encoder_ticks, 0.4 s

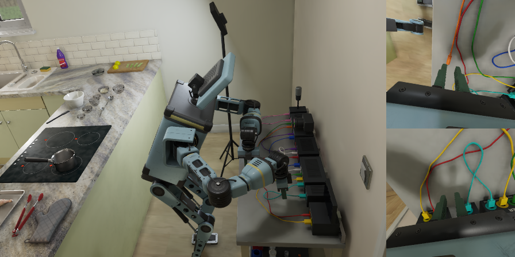R joints 109 60 -80 103 81 -88 42, 532 -341 93, 13 0 -99, 0 100 0, 20. L joints 106 -2 -84 98 79 -89 6, 371 -123 74, -1 -14 -99, 100 -5 0, 20. Torso joints 397. Base. Camera 410 -1521 1239, -18 83 -53, 98 13 -13
3282,2730,1143,3215,2971,1050,2528,20,3257,2028,1088,3169,2946,1031,2117,20,397,0,0,2048

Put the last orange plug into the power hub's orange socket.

3280,2729,1141,3215,2970,1052,2529,20,3223,2022,1042,3154,2910,1072,2097,20,398,0,0,2048
